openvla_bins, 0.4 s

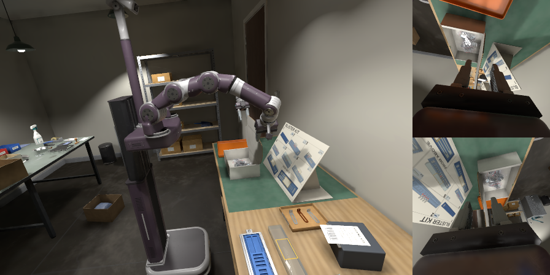R 285 0 982, 8 58 81, -99 12 1, 44. L 270 -132 1380, 11 95 -29, 99 -11 0, 44. Base. Camera 618, -11 -94 -32

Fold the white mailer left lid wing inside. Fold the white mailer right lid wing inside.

130 145 160 129 123 127 107 130 163 118 128 128 128 107 128 128 128
